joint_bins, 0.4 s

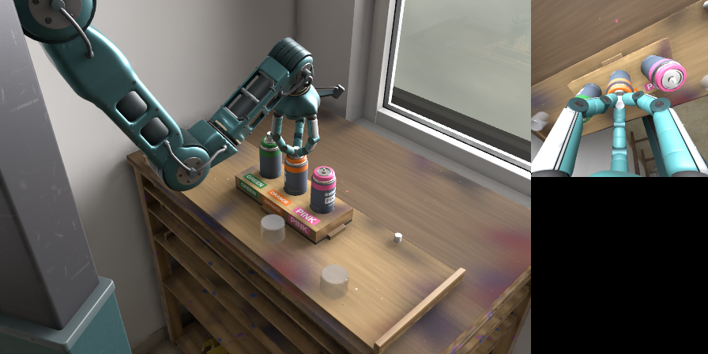R joints 38 19 105 26 -92 146, 453 -227 156, 0 0 -100, -100 -10 0, 8, tips 0 -12 151, 11 7 151, -11 6 151. Torso joints 753. Base. Camera -454 -481 769, 76 27 -59, 32 -95 -2

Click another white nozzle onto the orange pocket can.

128 129 131 128 124 130 14 128 128 128 128 128 128 128 128 128 129 128 128 128
